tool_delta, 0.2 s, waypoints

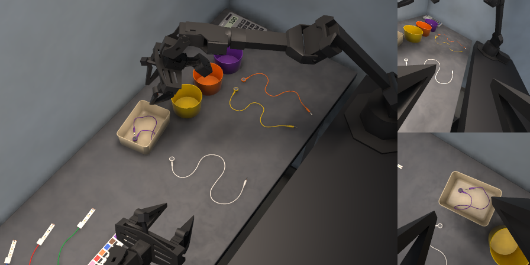R -128 1017 831, -44 89 -11, -21 2 98, 66. L -51 945 448, 55 32 77, 84 -20 -51, 66. Camera 1198, -1 82 57, 100 1 0

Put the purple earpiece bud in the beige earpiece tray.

done
